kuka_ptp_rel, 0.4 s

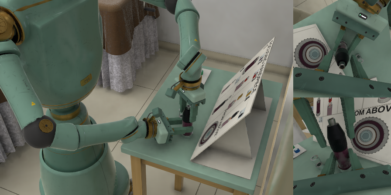R joints 57 23 -94 82 111 21 119, 535 56 46, 61 76 -21, 78 -62 0, 34. L joints 90 12 -99 70 117 -94 148, 536 57 99, 0 0 -100, -89 47 0, 47. Torso joints 379. Base. Camera 939 -768 922, -44 64 -64, 83 55 -2

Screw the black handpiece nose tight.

R: GRIP(24.0)
L: PTP_REL {A1 0.02, A2 -0.01, A3 -0.01, A4 -0.07, A5 0.07, A6 -0.04, A7 0.17}
L: GRIP(23.3)
